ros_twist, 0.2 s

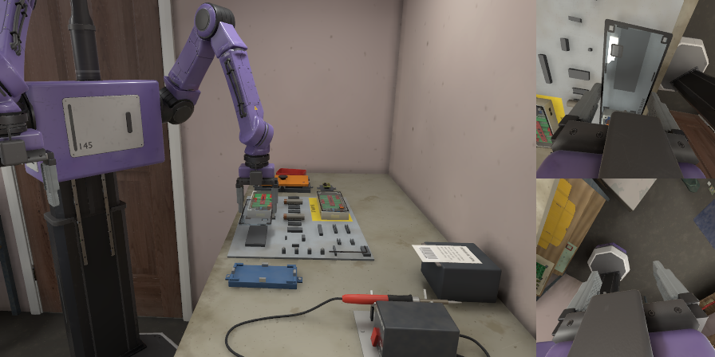R 415 -281 229, 0 0 -100, 0 -100 0, 94. L 417 273 78, 1 0 -100, -75 -66 -1, 83. Base. Camera 1125 -410 439, -67 69 -27, 72 70 -1

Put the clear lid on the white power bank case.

right_twist: {linear: {x: 0.000, y: 0.000, z: 0.000}, angular: {x: 0.00, y: 0.00, z: 0.00}}
right_gripper: {position: 0.094}
left_twist: {linear: {x: -0.151, y: 0.177, z: 0.003}, angular: {x: -0.03, y: 0.00, z: 0.00}}
left_gripper: {position: 0.080}
cmd_vel: {linear: {x: 0.000, y: 0.000}, angular: {z: 0.00}}
